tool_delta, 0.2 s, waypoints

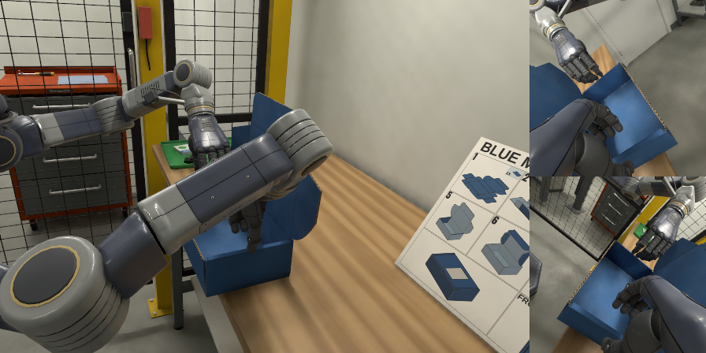R -14 358 561, -2 100 3, -42 -4 91, 43, tips 15 18 124, 21 76 126, 4 76 125, -12 76 122, -27 78 109. L -118 359 782, 1 100 -2, -43 2 90, 43, tips 15 -18 124, 21 -76 125, 4 -76 125, -12 -77 122, -27 -79 109. Base. Camera 1321, 2 40 91, 100 -6 0

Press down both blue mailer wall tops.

R500500500500500500501t500500500i500500500m500500500r500500500l500500500 L500500500500500500501t500500500i500499500m500500500r500499500l500499500 B500500500
